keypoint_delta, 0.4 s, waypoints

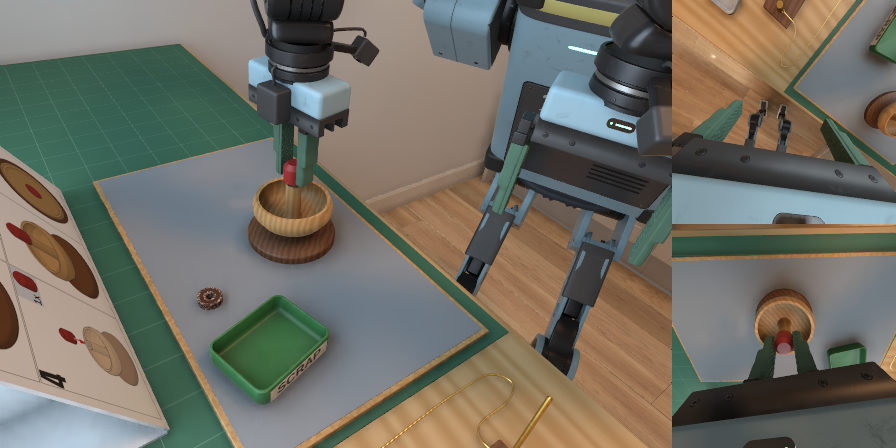R -23 312 488, 0 100 0, 73 0 -68, 25. L 233 250 335, 0 100 0, -86 0 51, 110. Base. Camera 426, 6 63 78, 100 -9 0

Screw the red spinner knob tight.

R499503499534500489468499510 L500500499
